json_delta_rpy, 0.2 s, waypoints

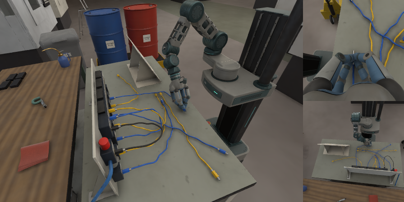R 367 81 41, -7 62 -78, 76 -48 -45, 0, tips 0 -5 157, 11 0 158, 0 14 160, -14 0 160. Base. Camera 693 653 632, -18 -74 -65, -96 28 -6

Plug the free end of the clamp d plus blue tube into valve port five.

{"arm": {"position": {"x": 1.6, "y": -1.1, "z": 3.3}, "rotation": {"roll": 0.0, "pitch": 0.0, "yaw": -1.3}, "thumb": {"thumb_x": 0.0, "thumb_y": 25.3, "thumb_z": -19.0}, "index": {"index_x": -38.4, "index_y": 0.0, "index_z": -31.7}, "middle": {"middle_x": 0.0, "middle_y": -43.7, "middle_z": -33.9}, "ring": {"ring_x": 43.7, "ring_y": 0.0, "ring_z": -34.9}}, "base": {"forward": 0.2, "left": 0.0, "turn_left": 0.0}}
